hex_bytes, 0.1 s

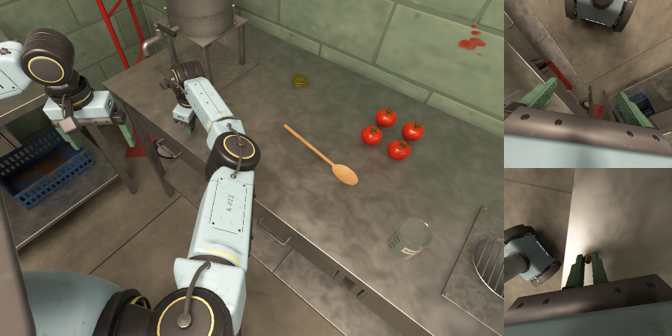R -201 659 633, -16 99 6, 30 -1 95, 14. L -333 477 419, 0 100 0, -100 0 -7, 110. Camera 688, -1 81 59, 100 1 0

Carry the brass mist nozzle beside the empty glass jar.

7F3800830800800800FFF800800800800800800000
